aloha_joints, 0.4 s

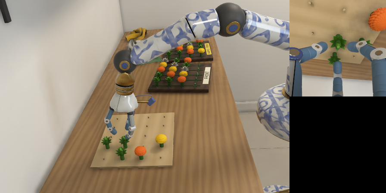R joints -23 59 -21 56 20 58 -65, 699 154 77, 17 2 -99, 34 94 8, 42, tips 0 -30 147, 25 14 147, -25 14 146. Torso joints 511. Base. Camera 469 1045 663, 14 -88 -45, -99 -10 -11
[-0.406, 1.028, -0.358, 0.982, 0.343, 1.010, -1.133, 0.30, 0.000, -0.030, 0.147, 0.025, 0.014, 0.147, -0.025, 0.014, 0.146, 0.511, 0.000, 0.000, 0.000]

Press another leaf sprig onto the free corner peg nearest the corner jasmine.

[-0.406, 1.029, -0.354, 0.997, 0.346, 0.990, -1.137, 0.30, 0.000, -0.030, 0.147, 0.025, 0.014, 0.147, -0.025, 0.014, 0.147, 0.511, 0.000, 0.000, 0.000]
